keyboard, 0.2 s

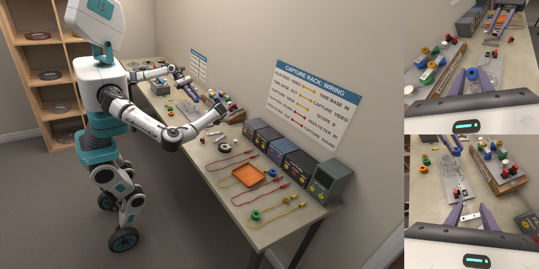R 114 733 1186, -3 69 72, 100 1 3, 50. L 11 713 1432, 66 56 -50, -61 0 -79, 36. Base. Camera 818, 4 57 82, 100 -7 0

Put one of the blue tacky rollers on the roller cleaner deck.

R> d21 f1 s22 e8 L> a9 f18 w3 q1 x35
